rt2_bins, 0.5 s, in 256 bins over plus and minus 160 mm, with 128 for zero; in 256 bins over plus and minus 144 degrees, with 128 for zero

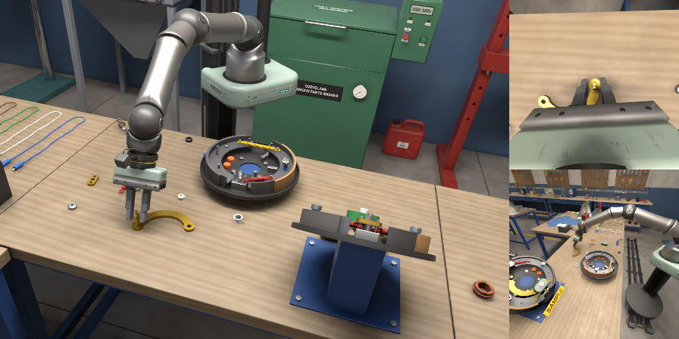R 517 -634 838, 28 -30 -91, -73 -68 0, 23. Base. Camera 1275 -892 1507, -65 51 -56, 58 81 7

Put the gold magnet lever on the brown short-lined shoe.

0 128 128 125 128 128 128 255 128 128 128
